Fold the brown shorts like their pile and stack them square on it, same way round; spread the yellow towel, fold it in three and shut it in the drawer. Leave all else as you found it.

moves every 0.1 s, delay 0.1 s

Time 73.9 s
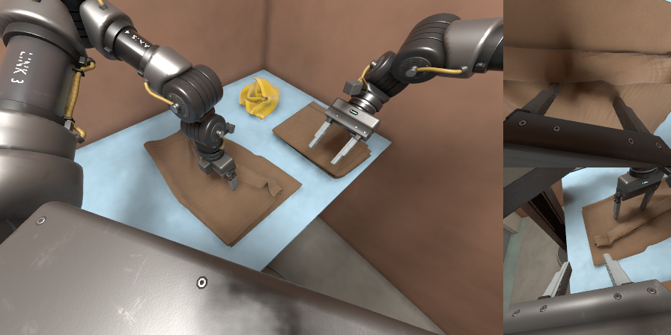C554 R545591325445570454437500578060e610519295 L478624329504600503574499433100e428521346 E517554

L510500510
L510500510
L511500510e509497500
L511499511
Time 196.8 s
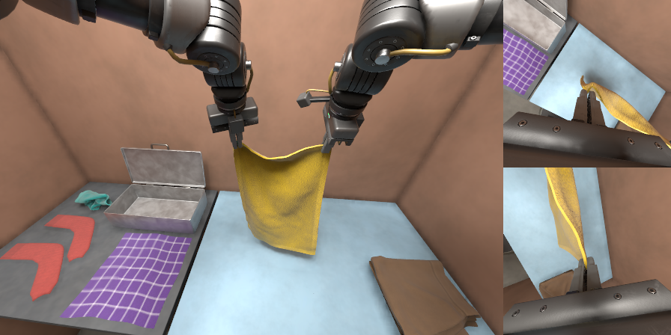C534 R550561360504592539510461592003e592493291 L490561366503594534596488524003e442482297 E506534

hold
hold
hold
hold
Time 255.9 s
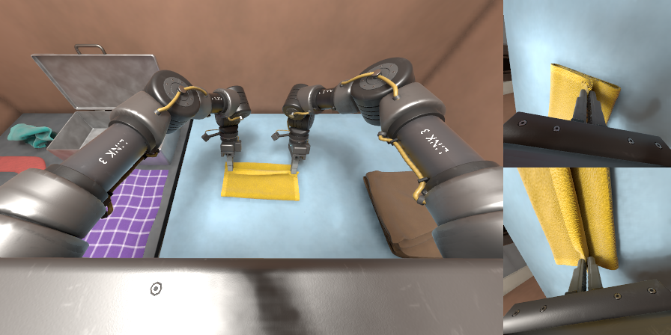C557 R542658346498588453504547588005e568559333 L479658349499588453504547588004e457563331 E500557

R500501501503500499500 L499502500503500500500
R501503502510500499500 L498504502510501500500
R501504504516500499500 L499504504516501500500
R500504504519500499500 L500503504518500500500
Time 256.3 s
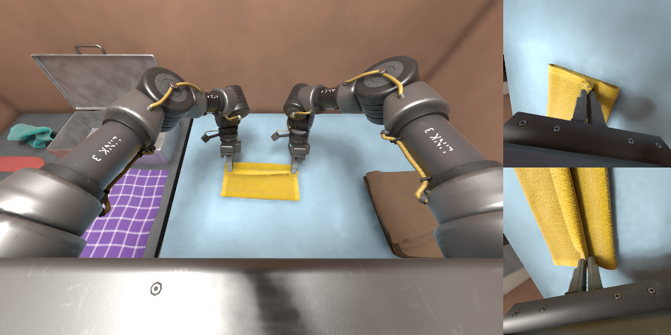C557 R542659346499591458504542590006e571558332 L478659349498591458504542591004e452562331 E500557

R500504504519500499500 L501503504519499499500
R501504504519500499500 L500503505519500499500
R500504504519500500500 L500503505519500499500
R500503503518500500500 L500504503519500499500
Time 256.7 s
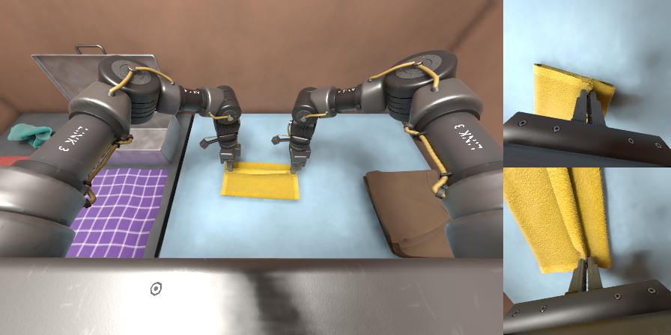C557 R542661349500599486505514599005e585555331 L479660352499599485505515599004e435557334 E500557

R501502503516500499509 L500503503516500499510
R501501504511500499500 L500501504511500499500
R500501506506500500519 L500501505506500500516
R500502507 L500502506
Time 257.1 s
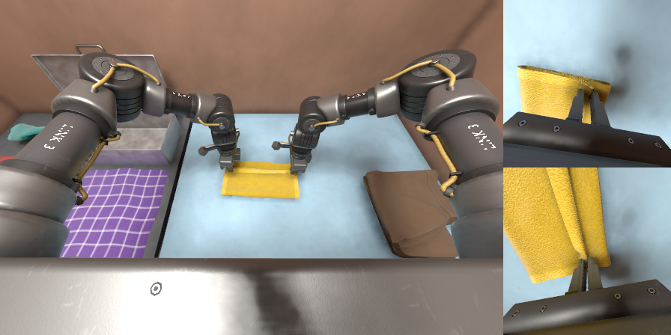C557 R542661350501600504505496600006e588554331 L479661353501600504505496600014e431557334 E500557

R500502505 L500501505
R501501503 L500501504
R500500502
L500501501
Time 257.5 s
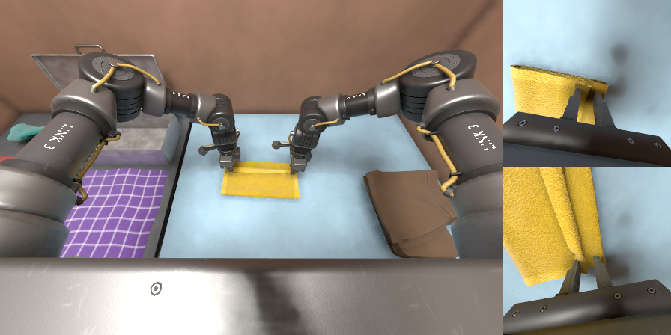C557 R542661352500600506505494600025e588554331 L479661355500600506505494600024e431557334 E500557

R500501501
hold
hold
R500495500 L500495501
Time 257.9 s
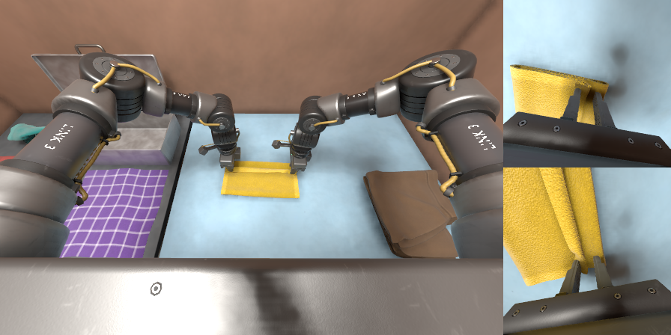C557 R542661352500600506505494600025e588554331 L479661355500600506505494600024e432557334 E500557

R500489499499500500490 L501489500500500500490
R496487495499500500490 L504487494499500500490
R491489489499500500478 L508489487498500500476
R487494482499500500500e491494502 L511494481e504497500
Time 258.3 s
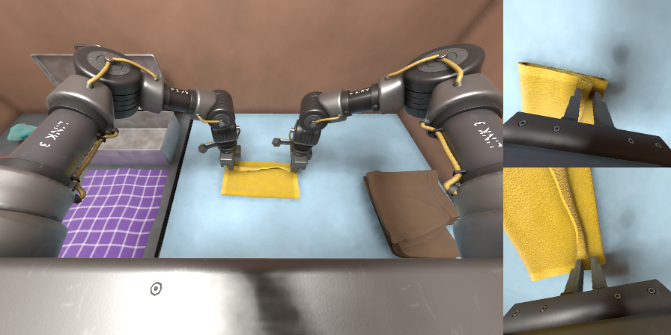C557 R541657350500600505505495600008e588552330 L480657353500600505505495600014e431554334 E500557

R486500480498500500500 L512500479499500500500e505505500
R488506482 L510506481
R490510486 L508510484
R495512491 L505512491
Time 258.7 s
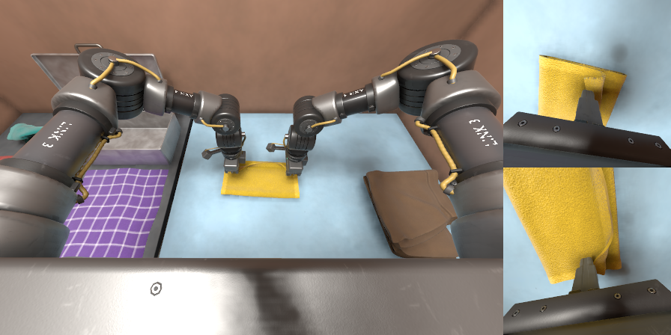C557 R536657343500600503504497600000e585551331 L484658346500600504505496600000e433555334 E500557

R498511495 L503511496
R499509499 L501509499
R499507500 L500507500
R500504500 L499505500
